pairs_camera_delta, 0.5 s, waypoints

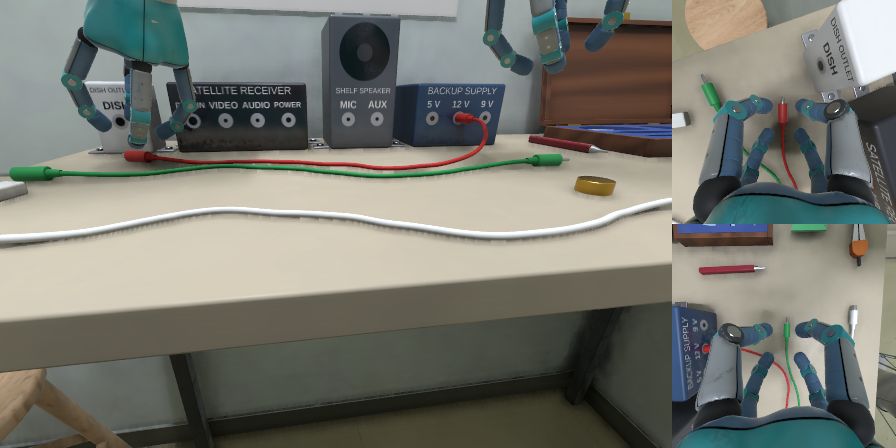R 208 -164 286, 45 79 41, -53 61 -59, 38, tips 0 -26 123, 26 0 123, 0 26 123, -26 0 123. L -214 -106 325, -41 73 55, -46 -68 57, 38, tips 0 26 123, 26 0 123, 0 -26 123, -26 0 123. Base. Head -3 23. Camera 70, 0 -92 -39

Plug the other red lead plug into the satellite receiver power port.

R: position x=+0 y=+0 z=+0 rotation rx=+0.0 ry=-0.1 rz=+0.0 grip=+1 thumb thumb_x=+0 thumb_y=+0 thumb_z=+0 index index_x=+0 index_y=+0 index_z=+0 middle middle_x=+0 middle_y=+0 middle_z=+0 ring ring_x=+0 ring_y=+0 ring_z=+0 | L: position x=+3 y=+8 z=+4 rotation rx=-0.1 ry=-0.8 rz=-0.4 grip=-20 thumb thumb_x=+0 thumb_y=-13 thumb_z=-3 index index_x=-16 index_y=+0 index_z=-5 middle middle_x=+0 middle_y=+16 middle_z=-5 ring ring_x=+16 ring_y=+0 ring_z=-5 | base forward=+0 left=+0 turn_left=+0.0
